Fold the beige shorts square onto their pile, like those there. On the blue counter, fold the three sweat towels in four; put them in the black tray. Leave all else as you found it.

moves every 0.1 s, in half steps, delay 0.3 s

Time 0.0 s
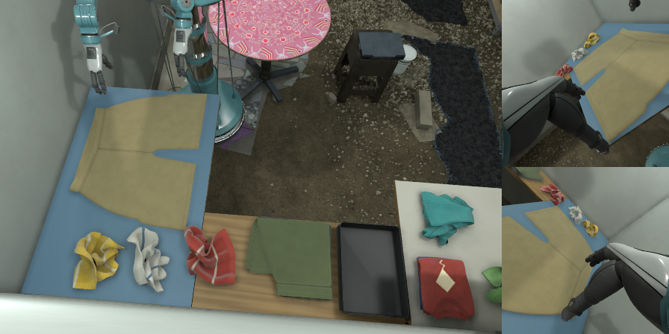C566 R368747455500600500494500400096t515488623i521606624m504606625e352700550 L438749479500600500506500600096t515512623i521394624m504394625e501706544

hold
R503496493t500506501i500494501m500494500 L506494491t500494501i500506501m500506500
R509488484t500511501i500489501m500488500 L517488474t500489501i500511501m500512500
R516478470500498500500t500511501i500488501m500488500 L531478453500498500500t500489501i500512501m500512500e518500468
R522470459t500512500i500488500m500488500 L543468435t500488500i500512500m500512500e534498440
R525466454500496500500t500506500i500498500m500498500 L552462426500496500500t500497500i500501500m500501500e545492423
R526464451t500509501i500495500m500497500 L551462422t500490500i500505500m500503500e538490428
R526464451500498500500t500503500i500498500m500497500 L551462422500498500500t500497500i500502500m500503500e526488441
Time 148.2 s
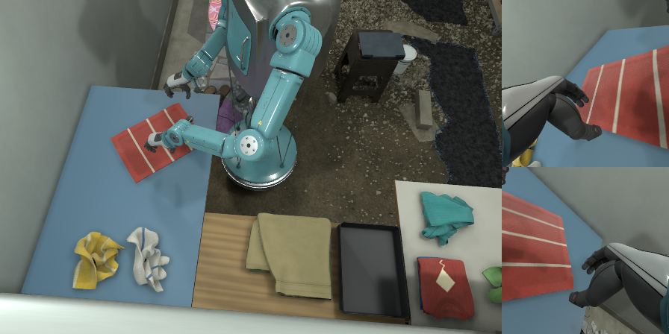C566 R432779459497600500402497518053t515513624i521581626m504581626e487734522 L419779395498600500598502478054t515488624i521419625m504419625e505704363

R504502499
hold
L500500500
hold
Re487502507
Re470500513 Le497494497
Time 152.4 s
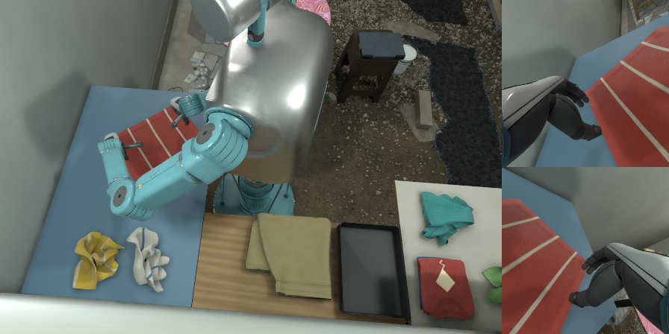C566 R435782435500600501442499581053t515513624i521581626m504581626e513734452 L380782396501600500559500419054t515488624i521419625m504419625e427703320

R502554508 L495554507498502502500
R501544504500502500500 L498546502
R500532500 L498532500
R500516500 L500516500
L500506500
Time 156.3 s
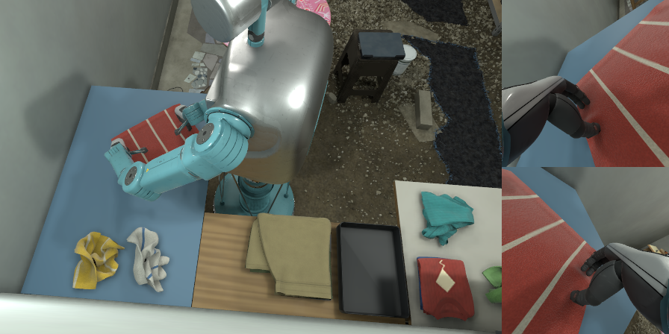C566 R435799438500600500443500582042t515517624i521574625m504574625e512734452 L378799399499600500557500418040t515482624i521427625m505426625e430709335

R502506502i500497501m500496501 Lt500495500i500504500m500504501
Rt501505500i500496500m500496500 Lt500495500i500504500m500504500
Rt501505500i500494500m500495500 Lt500495500i500504500m500505500
Rt500505500i500494500m500495500 Lt500495500i500504500m500505500
Rt500505500i500495500m500495500 Lt500495500i500504500
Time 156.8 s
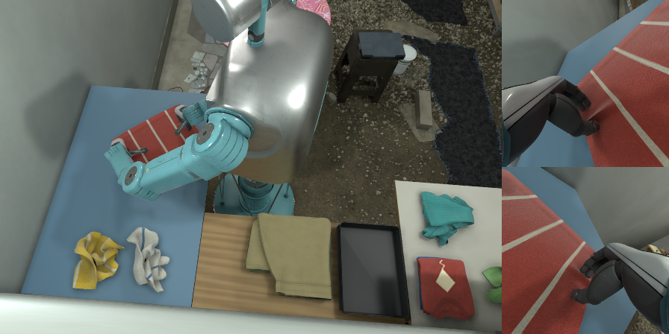C566 R435799438499600500443500582033t515521624i521570626m504568625e512734452 L378799399499600500557500418030t515477625i521432625m504432625e430709335

Rt500505500i500494500m500495500 Lt500494500i500504500m500504500
Rt500505500i500494500m500495500 Lt500494500i500505500m500504500
Rt500506500i500494500m500495500 Lt500494499i500505500m500504500
Rt500506500i500494500m500495500 Lt500494499i500505500m500504500
Rt500506500i500494500m500495500 Lt500494500i500505500m500504501
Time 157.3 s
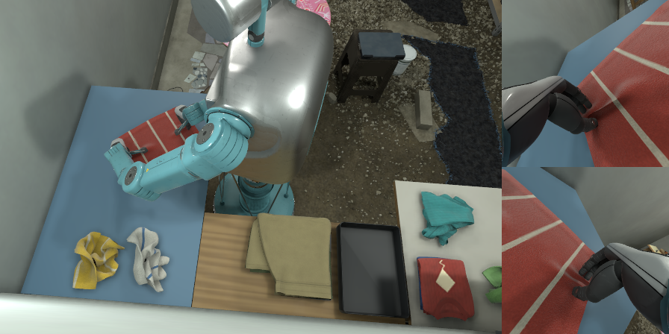C566 R435799438499600500443500582022t515525625i521563626m504562625e512734452 L378799399500600500557500418019t515472625i521437625m504438625e430709335

Rt500506499i500494499m500495500 Li500505500m500504501
Rt500507499i500493499m500495500 L503508497t500496500i500506500m500505500
Ri500494499m500495500 Lt500499499i500507500m500506500
R502506502t500501500i500495500m500495500 L503508495i500507499m500506500
Ri500499500m500494500 L503508495i500502499m500506500
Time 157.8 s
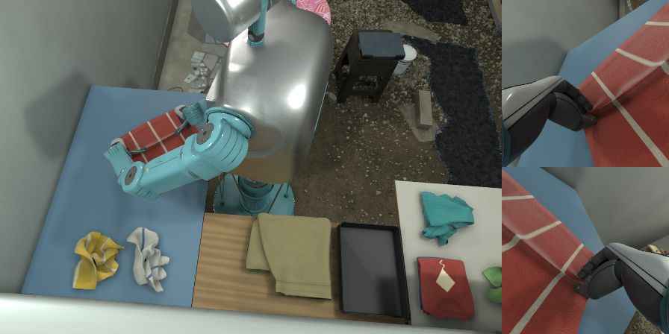C566 R435799438499600500443500582008t515531625i521554626m504554625e512734452 L378799399499600500557500418010t515469626i521443626m504444626e430709335

R502508502t500504499i500498499m500498499 L503508495m500507499
Rt501516496i499492497m500496498 Lt501488497i499506498m500502498
Rt503527491i498484493m501493495 Lt502477493i499514495m501505496
Rt504534486i498479490m501490494 L503506497t503467488i498521491m501507495
Ri497480490 Lt504466486i498520490m501509495
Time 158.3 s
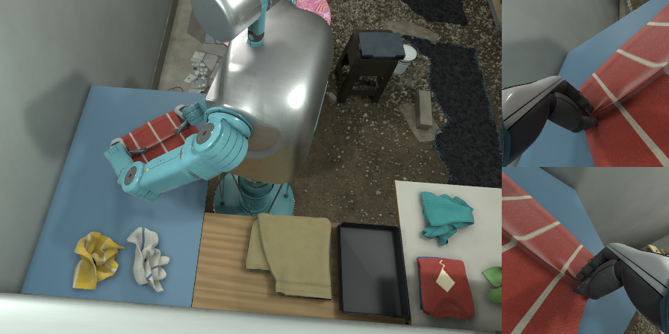C566 R435799438499600500443500582005t515531625i521551626m504551626e512734452 L378798399499600500557500418007t515471625i521447626m504451626e430709335

R502506502
Ri498479490m501490495 L502508498
Li498520490m500510495
Lt504467486
R502508502m500489494
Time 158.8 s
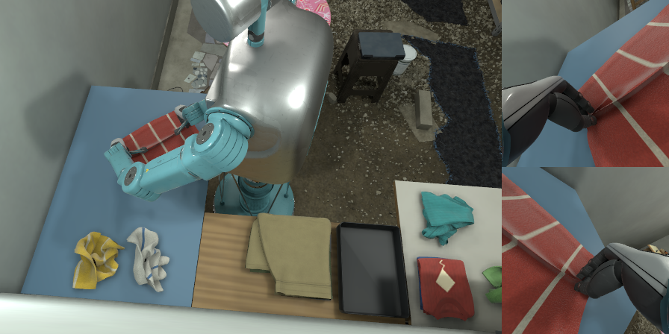C566 R435799438499600500443500582002t515533625i522551626m504550625e512734452 L378798399500600500557500418003t515468625i521450625m505450625e430709335

Rt504533486 L502506498t504466486
Li498521490m503510495
hold
R502506502
Li498520490m500511495
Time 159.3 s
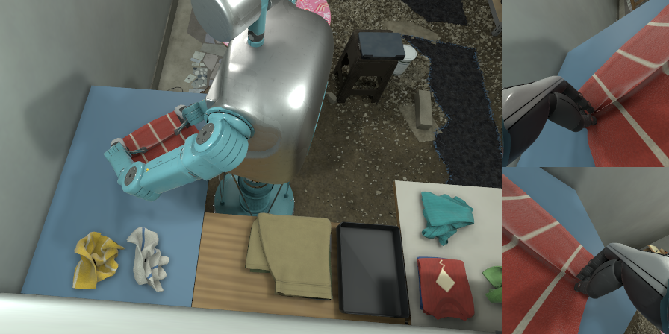C566 R435799438499600500443500582002t515533625i521551626m506550625e512734452 L378798399500600500557500418003t515469625i521451625m504450625e430709335

hold
hold
R502508502 Lt504464485
Li497520489
hold
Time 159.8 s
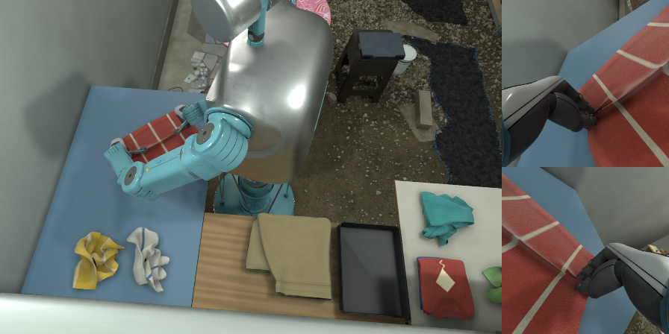C566 R435799438499600500443500582002t515533625i521551626m506550625e512734452 L378798399500600500557500418003t515469625i521452625m502451625e430709335

R502506502
hold
L503508497
hold
L503506497
R502508502
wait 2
R504500501 L503500497
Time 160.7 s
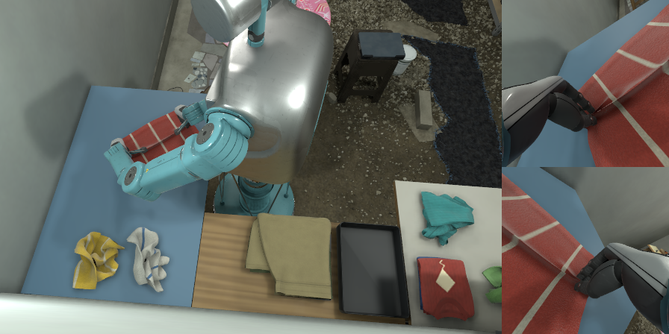C566 R435799438499600500443500582002t515533625i521551626m506550625e512734451 L378798399500600500557500418003t515469625i522451625m502451625e430709335

R504490501 L503490495502500500500
R504476501502500500500i498478489 L501476496m503511494
R502466500504500501500 L502466498502502502500
R502462500 L500460498503502503500
R500460500502500502500 L502462498504500501500
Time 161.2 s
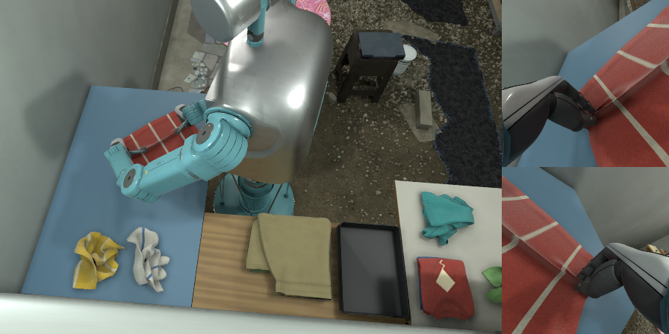C566 R435796438500600500443500582002t515533625i521551626m506550625e513734452 L379796398500600501557501418003t515469625i522451625m503451625e429708332

R500460500502500502500 L502462498504500501500
R500462500504498501500 L500462500
R500462500505498503500 L500462500505500503500
R500462502507498505500 L498460500507498505500
R498460502507498505500 L500462500507498505500
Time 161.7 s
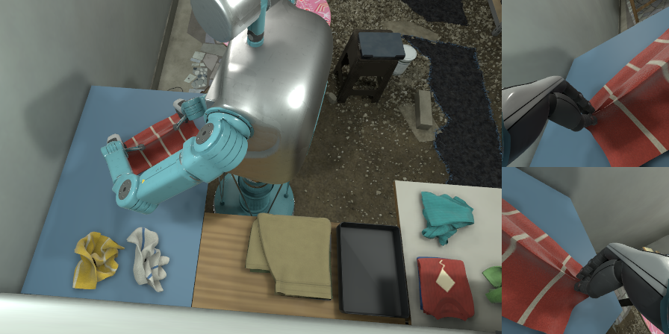C566 R435786438498600503443496582002t515533625i521551626m506550626e515734452 L379786398498600503557504418003t516469625i522451625m507450626e428705324

R498462502509498504500e496500511 L498462502507496505500
R497462505509496506500 L497462505509496506500
R495464507509496506500 L495462507509496506500
R495464507508496507500 L496464509508498507500i496521489
R493464508508496507500 L493466508508498507500
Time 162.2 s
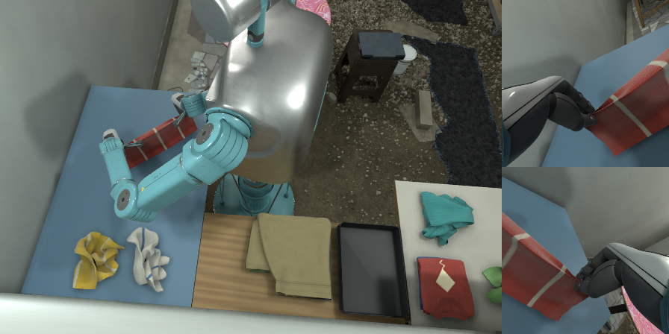C566 R435776439493599510441488580002t515533625i521551626m506550626e515734454 L378776399493599510558512420003t516468625i522451625m507450626e430704317

R493472508507498505500 L493472506507498505500
R495480507505498503500 L497480505505498503500
R498490502 L499488504
R500496500502500502500
hold
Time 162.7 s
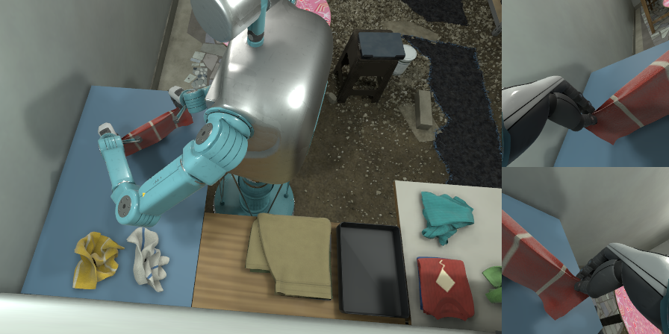C566 R433768441488598516440480577002t515534625i522551626m506551626e514734455 L377768401488598516559520422003t516468625i522451625m507450626e431704314

R500500500
hold
hold
hold
hold
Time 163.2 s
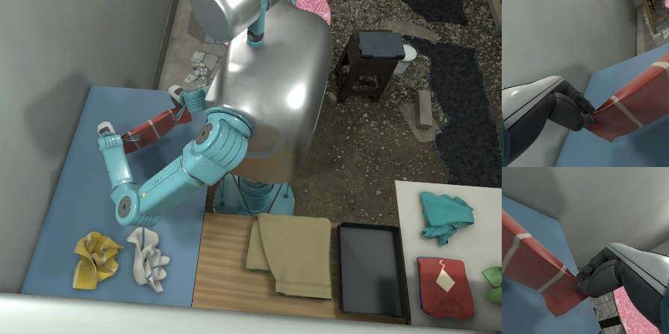C566 R433767441488598517440479577002t515534625i522551626m506551626e514734455 L377767401488598516560520422003t516468625i522451625m507450626e431704314

hold
hold
hold
hold
hold
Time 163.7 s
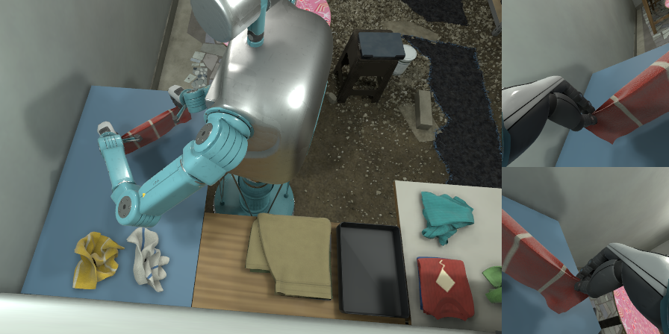C566 R433767441488598517440479577002t515534625i522551626m506551626e514734455 L377767401488598516559520422003t516468625i522451625m507450626e431704314

hold
hold
hold
hold
hold
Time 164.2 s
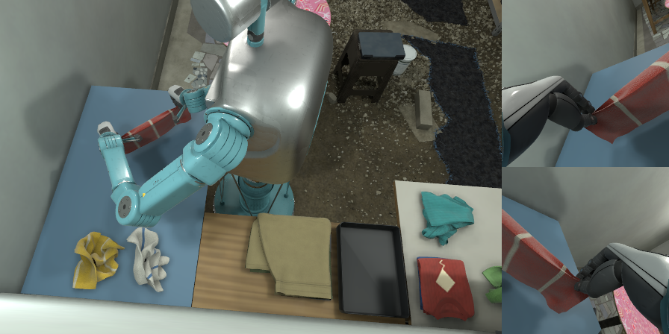C566 R433767441488598517440479577002t515534625i522551626m506551626e514734455 L377767401488598516559520422003t516468625i522451625m507450626e431704314

hold
hold
hold
hold
hold
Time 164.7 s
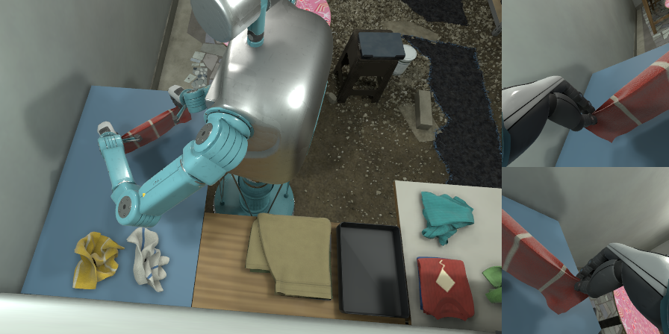C566 R433767441488598517440479577002t515534625i522551626m506551626e514734455 L377767401488598516559520422003t516468625i522451625m507450626e431704314

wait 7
R498500500
R493500506500498500500 L496500501502498502500
R484498514500496502500 L491500504502496502500
R472498522503492503500 L488498509502492502500
R465498530503490503500 L484496512503490503500
R462498533503490503500 L482498510503490505500
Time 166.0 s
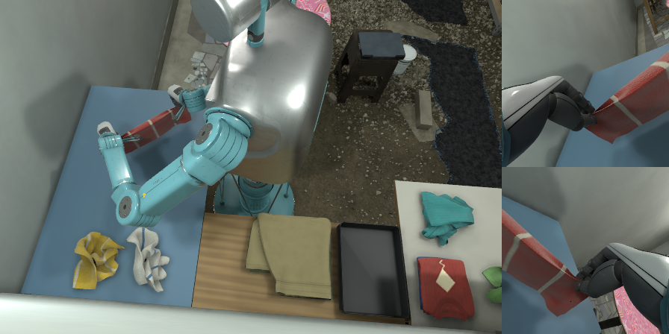C566 R432767442487598517439479576002t515534625i522552626m506551626e513734456 L376767402487598517560521423003t516468625i522451625m507450626e431705315

R462498531503490503500 L480498510505490505500
R462498531503490503500e480492531 L480498512505490503500
R462498531503490503500 L481498514503490503500
R462498533503490505500i497477489 L482498512503490503500
R462496533503490505500 L482498512503490505500
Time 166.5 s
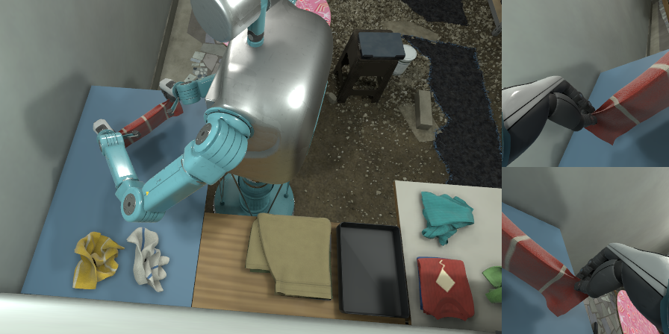C566 R422766450483597518433475570002t516534625i522552626m506551626e509732463 L371766405483597519566526430003t515468625i522451625m507450626e432708319

R464496530503490503500 L482498510503488505500
R462496531503490503500 L482498512505490503500
R462498531503490503500 L480496512505490503500
R462498531503490505500 L480496512503490505500
R462498531503490505500 L482498512503490505500
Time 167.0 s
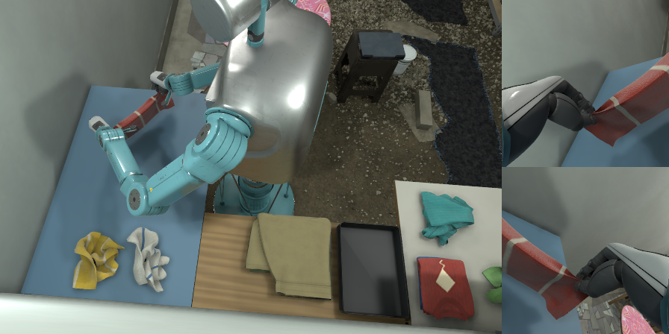C566 R412766458478596519428471563002t516534625i522552626m506551626e505730469 L366766408478596519572530437003t515468625i522451625m507450626e434712324

R464498532503490503500 L484498512503490503500
R471498527503492503500e483488524 L486498509503492503500
R478498519503494503500 L489498506503494503500
L495500503
R497498503500498500500 L498500500500498500500
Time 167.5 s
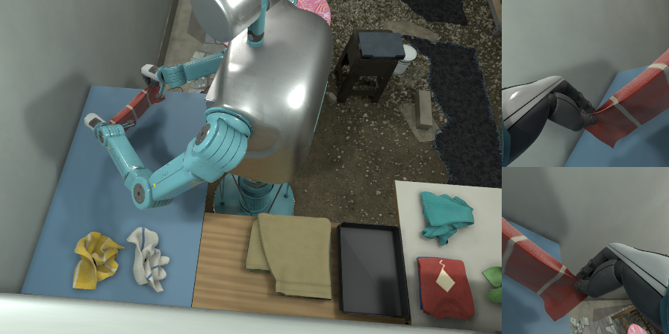C566 R402765466473594519424467556002t516534625i522552626m506551626e500727475 L361765411473594520576534444003t515468625i522451625m507449626e435714331

hold
hold
hold
R503508497500500502500 L502506498
R507514494502500502500 L505512495502500502500
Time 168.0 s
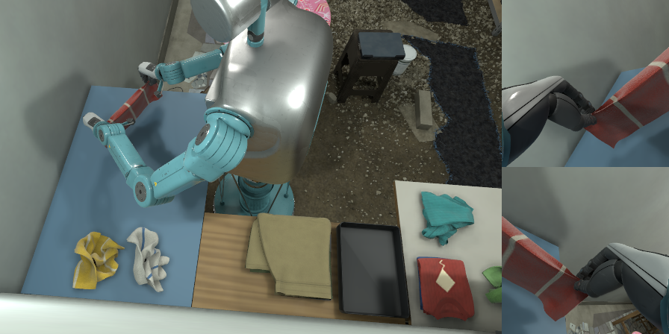C566 R400765468472594519423466555002t516534625i522552626m506551626e499727476 L360765411472594520577534446003t515468625i522451625m507449626e436715332

R512522489502500502500 L512520491503500503500
R516526486503500503500 L516524488
R517528486503500503500 L518526488501500504500e516512488
R520528488503500503500 L518526488e518512488
R520526488503500503500 L519526486503502503500
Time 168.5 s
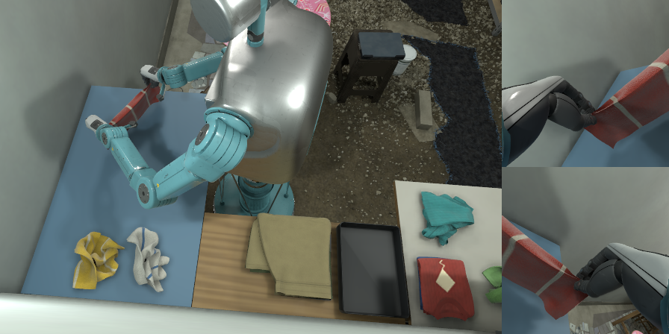C566 R402769466471593521424464554002t516534625i522552626m506551626e502728475 L362769410471593521576536446003t515468625i522451625m507449626e439717331

R521526485 L519526486
R521524483502500502500 L521526483502500502500
R521524485 L521524483
R521522485501500504500 L521524483501500504500
R521522485 L523524485501500504500
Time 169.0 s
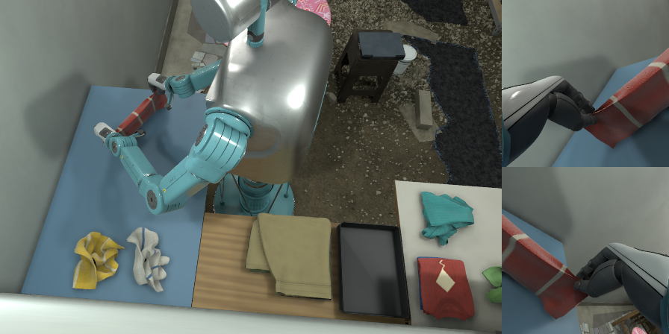C566 R408776462469592523425461553002t516534625i522552626m506551626e506730472 L367776406469592523575539446003t515468625i522450625m507449626e444721328

R523524483502500502500 L523524485
R521524483502500502500 L521522485502500502500
R521524485 L521522485
R522522487502500502500 L521524485503500503500
R523522485503500503500 L523524485
